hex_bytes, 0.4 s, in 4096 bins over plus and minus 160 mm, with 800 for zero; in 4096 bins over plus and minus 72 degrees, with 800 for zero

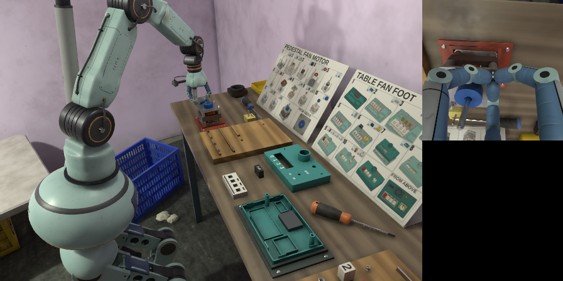R -104 549 1270, 0 100 0, 18 0 98, 6, tips 0 -10 133, 11 5 133, -9 6 132. Base. Camera 633, -5 50 87, 100 9 0

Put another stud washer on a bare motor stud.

800801817800800800FFF8008008008008008007FA804812800800800
